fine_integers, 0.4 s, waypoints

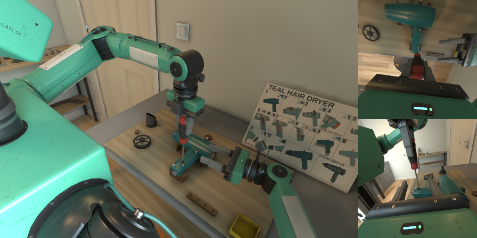R 471 -176 176, -17 99 0, 99 17 -1, 56. L 450 -88 248, 0 0 -100, -6 -100 1, 29. Base. Camera 39 -394 651, 64 51 -58, 63 -77 2
47068,-17569,17615,-10845,-12786,-10751,5627,45033,-8839,24839,31352,-941,-72,2879,0,0,0

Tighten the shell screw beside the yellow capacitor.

47103,-17556,17617,-10830,-12782,-10759,5627,44844,-8672,24938,28586,13102,-180,9,-9,15,0
